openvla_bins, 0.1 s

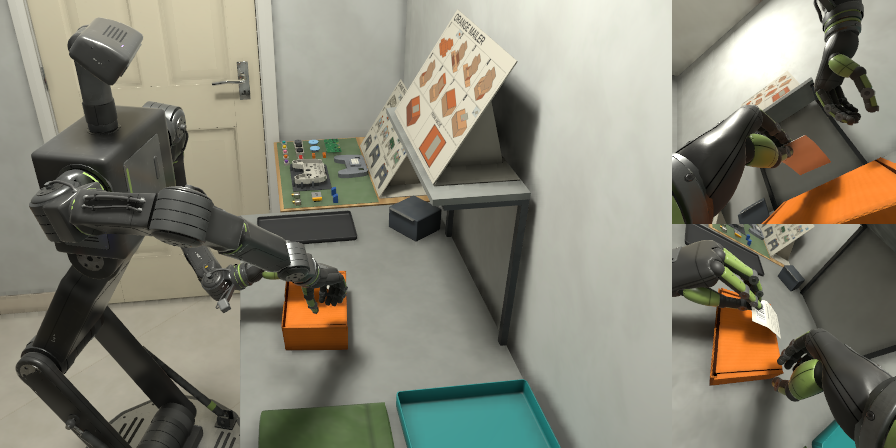R -37 180 1519, 5 83 56, 53 -50 69, 21, tips 15 29 125, 21 65 125, 4 65 126, -12 65 122, -27 67 109. L -80 111 1624, 97 20 13, -24 83 50, 0, tips 15 -42 124, 20 -52 126, 4 -53 124, -12 -47 121, -28 -49 110. Base. Camera 1850, -1 -86 -52

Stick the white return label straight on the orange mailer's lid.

129 125 135 126 126 127 54 128 128 128 128 128 128 128 128 128 128 128 128 128 128 128 127 132 130 126 128 128 0 128 128 128 128 128 128 128 128 128 128 128 128 128 128 128 128 128 128
